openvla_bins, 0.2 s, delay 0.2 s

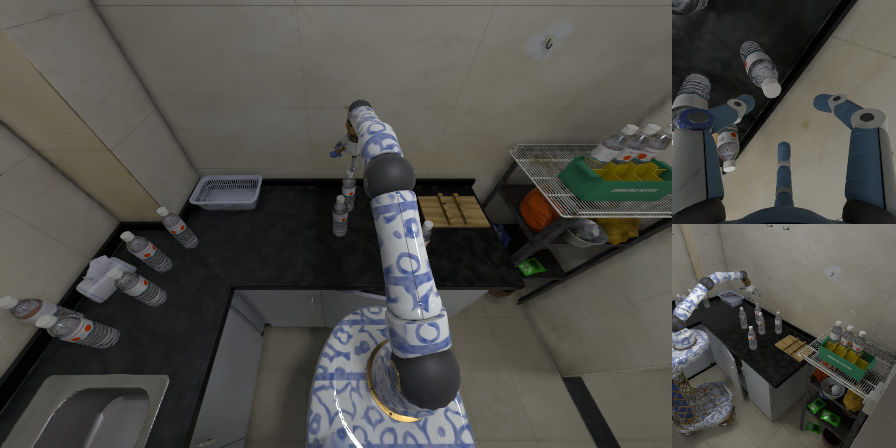R 58 -261 894, -5 23 97, -10 -97 23, 76, tips 0 -46 147, 40 23 147, -40 23 147. Base. Head 0 52. Camera 850, 0 -62 -78

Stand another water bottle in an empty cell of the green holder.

127 132 144 128 128 128 135 128 128 128 128 128 128 128 128 128 128 128 128 128 128
